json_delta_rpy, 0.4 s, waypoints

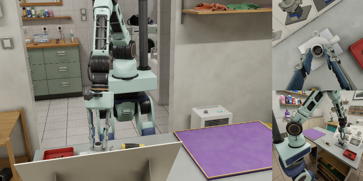R 581 -204 133, 35 -12 -93, -32 -95 0, 31. Base. Camera 1452 -251 636, -92 20 -34, 22 97 -2

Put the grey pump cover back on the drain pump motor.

{"arm": {"position": {"x": 0.0, "y": 0.0, "z": -1.0}, "rotation": {"roll": 0.1, "pitch": 0.0, "yaw": 0.0}, "grip": 0.39}, "base": {"forward": -0.1, "left": 0.0, "turn_left": 0.0}}
